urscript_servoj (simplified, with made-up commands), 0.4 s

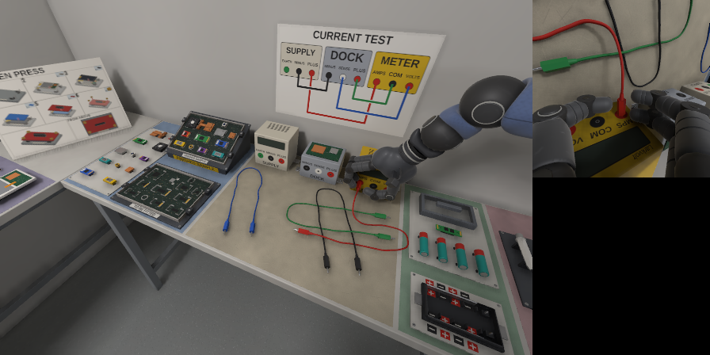R joints 101 35 -99 113 -55 7 81, 721 38 39, 9 47 -88, -2 89 46, 26, tips 0 -24 158, 15 23 160, -15 24 159. Torso joints 565. Camera 131 35 530, 67 36 -65, 47 -88 -1
servoj([1.7678, 0.6125, -1.7353, 1.9800, -0.9660, 0.1179, 1.4187])
rq_move(212)
set_thumb([0.000, -0.024, 0.158])
set_index([0.015, 0.023, 0.160])
set_middle([-0.015, 0.024, 0.159])
set_torso([0.565])

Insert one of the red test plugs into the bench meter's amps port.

servoj([1.7680, 0.6152, -1.7321, 1.9910, -0.9680, 0.1143, 1.4270])
rq_move(227)
set_thumb([0.000, -0.019, 0.158])
set_index([0.015, 0.018, 0.160])
set_middle([-0.015, 0.021, 0.160])
